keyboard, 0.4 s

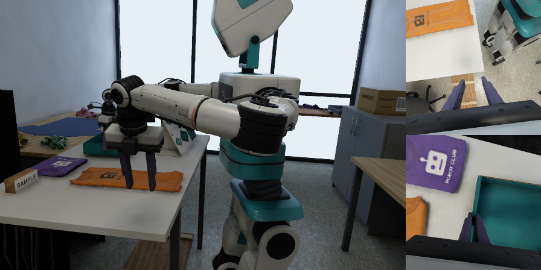R -455 426 1375, -9 100 0, 5 1 100, 9. L -149 317 712, 4 96 28, 99 0 -13, 50. Base. Camera 480, 1 24 97, 100 -4 0

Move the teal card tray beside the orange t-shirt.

R> r27 x2
